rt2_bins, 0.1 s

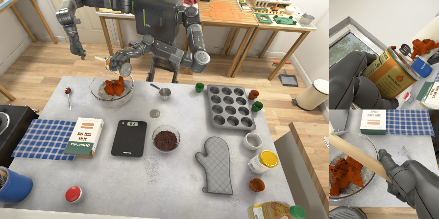R 432 -280 213, -29 47 -83, 94 -2 -34, 0, tips 65 98 76, 23 44 58, 5 45 53, -13 42 47, -28 38 45. L 543 -4 291, 78 -10 -62, -54 40 -74, 58, tips 18 -10 124, 20 -84 124, 4 -81 126, -12 -82 121, -27 -86 109. Base. Camera 1067 416 865, -55 -17 -82, -35 94 4

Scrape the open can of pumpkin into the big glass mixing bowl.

0 131 127 128 122 107 123 255 128 128 128 128 128 128 128 128 128 128 128 128 128 128 128 127 128 127 130 141 130 141 128 128 128 128 128 128 128 128 128 128 128 128 128 128 128 128 128 128
